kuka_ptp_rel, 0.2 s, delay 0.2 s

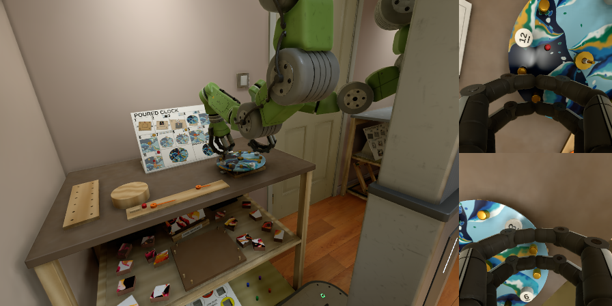R joints -35 -23 71 53 128 125 -47, 425 -6 906, 9 -12 -99, -80 -60 0, 0, tips 18 -5 129, 18 5 129, -18 6 128, -18 -6 128. L joints -3 -7 48 65 56 -129 67, 515 139 906, 5 -16 -99, -96 -28 0, 0, tips 18 6 132, 18 -7 132, -18 -7 131, -18 7 131. Torso joints 787. Base. Camera -230 537 1211, 81 -47 -34, -51 -86 -5

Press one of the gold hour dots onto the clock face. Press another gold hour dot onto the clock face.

R: PTP_REL {A1 -0.06, A2 -0.03, A3 -0.05, A4 0.04, A5 0.03, A6 -0.05, A7 0.10}
L: SET_thumb({thumb_x 1.0, thumb_y 0.8, thumb_z 0.9})
